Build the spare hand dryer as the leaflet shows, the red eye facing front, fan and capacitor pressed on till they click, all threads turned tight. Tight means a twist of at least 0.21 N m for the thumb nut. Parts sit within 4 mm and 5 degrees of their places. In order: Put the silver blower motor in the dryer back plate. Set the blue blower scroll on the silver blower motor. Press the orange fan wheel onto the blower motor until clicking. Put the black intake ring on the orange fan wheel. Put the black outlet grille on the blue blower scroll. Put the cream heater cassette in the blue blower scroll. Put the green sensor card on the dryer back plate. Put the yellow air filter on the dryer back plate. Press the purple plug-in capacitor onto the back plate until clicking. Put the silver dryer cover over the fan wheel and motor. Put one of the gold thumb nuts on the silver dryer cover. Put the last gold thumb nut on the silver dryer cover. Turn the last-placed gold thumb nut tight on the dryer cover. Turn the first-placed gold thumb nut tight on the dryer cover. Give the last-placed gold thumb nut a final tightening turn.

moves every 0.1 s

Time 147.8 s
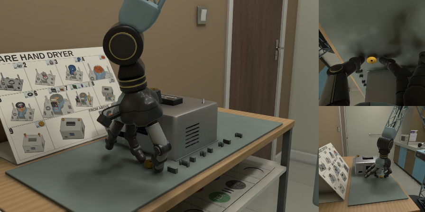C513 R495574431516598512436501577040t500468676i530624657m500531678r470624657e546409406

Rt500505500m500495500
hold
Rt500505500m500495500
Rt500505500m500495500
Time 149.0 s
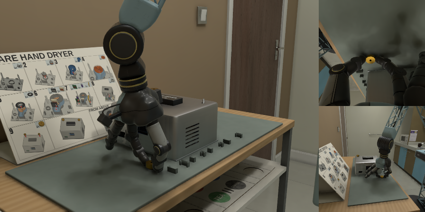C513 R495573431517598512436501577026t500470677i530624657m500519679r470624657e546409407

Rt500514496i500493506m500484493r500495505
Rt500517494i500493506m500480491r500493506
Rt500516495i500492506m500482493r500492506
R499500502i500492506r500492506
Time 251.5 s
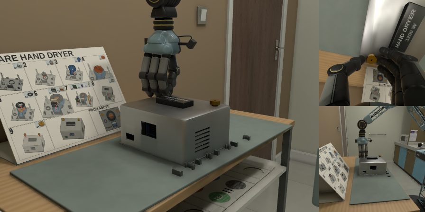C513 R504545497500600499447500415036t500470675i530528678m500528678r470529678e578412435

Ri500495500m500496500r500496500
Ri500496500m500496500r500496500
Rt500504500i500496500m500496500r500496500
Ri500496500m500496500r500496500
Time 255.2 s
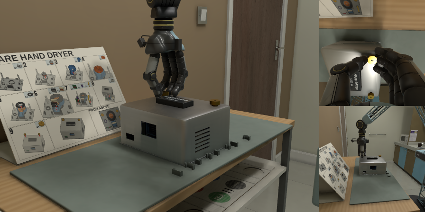C513 R504545497500600499570500572024t500477675i530515676m500524677r470516676e546412411

R501503499500517500500
R501503499500506500500
hold
R501502500499501500500
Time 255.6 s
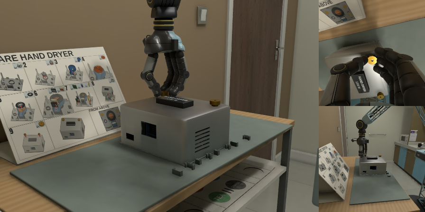C513 R504545497500600500584500554023t500477675i530515676m500523677r470516676e545412410

hold
hold
R501502499500510500500
R501502499500519500500
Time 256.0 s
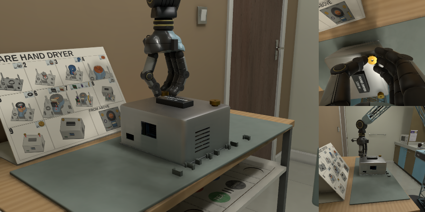C513 R504545497500600500586500551023t500477675i530515676m500523677r470516676e544412409

R500502500499522500500
R500502500499522500500t500509497i500499500m500490498r500499500
R500502500500522501500
R501502499500521500500
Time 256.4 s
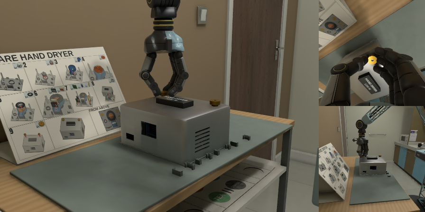C513 R504545497500600499598500522022t500478675i530515676m500523677r470515676e541413407

R501502499500514500500
hold
hold
Rt500507498i500499500m500493499
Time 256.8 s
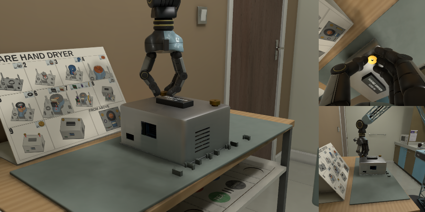C513 R504545497501600500599500511023t500477675i530514676m500523677r470515676e540414406

Rt500502499i500499500m500498500
Rt500499500i500501500m500501500
Rr500501500
Rt500499500i500502500m500501500r500502500
R500502500t500499500i500502500m500502500
Rt500497500i500504500m500504500r500504500
Rt500493501i500509501m500507501r500509501
R500502500500502500500t500491501i500510502m500508501r500510502
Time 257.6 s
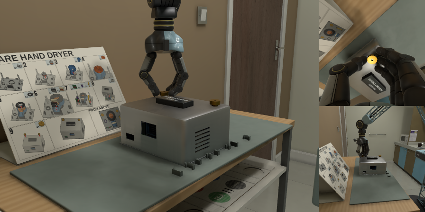C513 R504545497500600499599500511029t500474674i530521676m500526677r470522676e540414406

Rt500490502i500508502m500508502r500508502
Rt500491501i500505501m500507501r500505501
R500499500t500493502i500504501m500507502r500504501
R500496500t500494501i500504501
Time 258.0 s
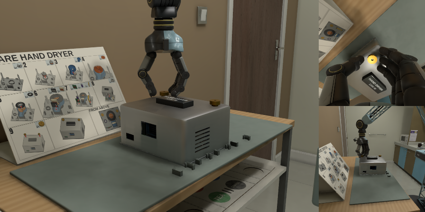C513 R504545497500600499600500510045t500465676i530528678m500533678r470528678e540414406

R500489500t500498501i500502501m500502501
R501483500t500506499i500498500m500496499r500498500
R501485500t500513497i500494499m500492498r500494499
R500490501t500503500i500500499m500496500r500501500
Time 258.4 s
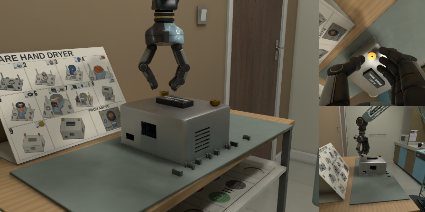C513 R505539497500600500600500509035t500471675i530526678m500529678r470526678e542412405

Rt500502500i500501500m500499500r500501500
Rt500497501i500503501m500500501r500503501
hold
Ri500501500m500499500r500501500
Ri500501500m500500499r500501500
Rt500491503i500514503m500509502r500514503
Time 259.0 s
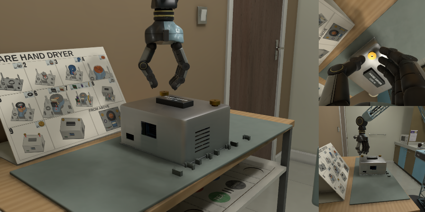C513 R504539497500600500600500509036t500469676i530529678m500529678r470529678e542411404

Rt500471507i500545503m500525505r500545503
Rt500451503i500576490m500546503r500576490
Rt500451498i500571482m500546498r500571482
Rt500465495i500545481m500532496r500545481
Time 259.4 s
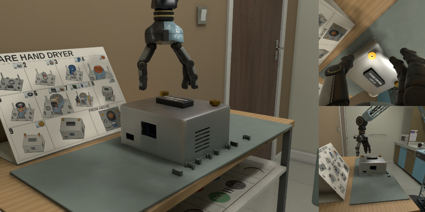C513 R504539497500600500600500509120t500428681i530599674m500571682r470599674e542411404

Rt500480495i500520487m500520496
Rt500490497i500513490r500513490
Rt500494498
R500499500500499500500t500499498m500499499
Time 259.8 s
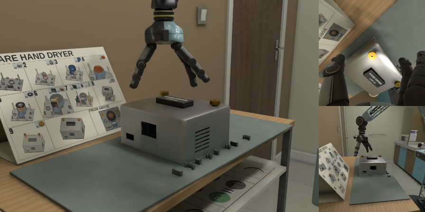C513 R504539497500600500600500509152t500408677i530623658m500591678r470623659e542411404

R500499500500497500500t500504499m500494499r500502498
R500500500500494500500t500508499m500492499
R500500500500488500500t500509500m500491500
R500500500500483500500t500510500m500490500
